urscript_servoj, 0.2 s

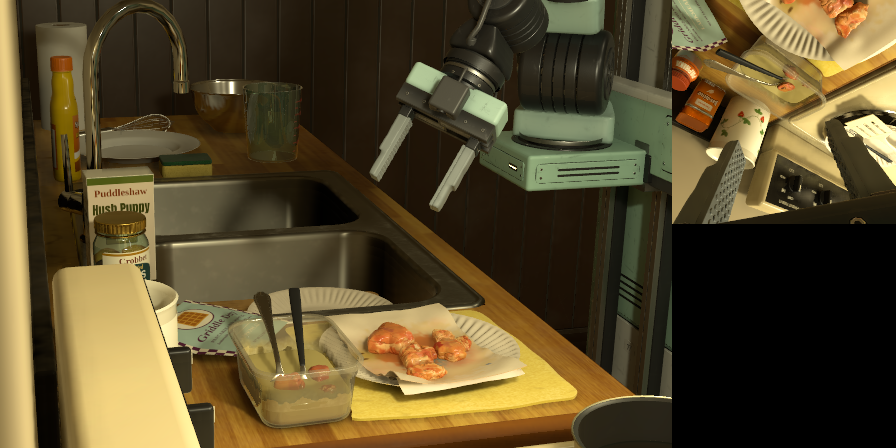R joints -53 13 -1 131 -80 18 70, 565 205 345, 56 22 -80, -72 60 -35, 63. Torso joints 778. Camera 959 1309 639, -26 -92 -28, -96 27 2
servoj([-0.9186, 0.2260, -0.0175, 2.2833, -1.4019, 0.3153, 1.2231])
rq_move(109)
set_torso([0.778])

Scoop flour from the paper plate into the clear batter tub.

servoj([-0.7825, 0.2718, 0.0513, 2.1937, -0.9009, 0.3474, 1.1125])
rq_move(120)
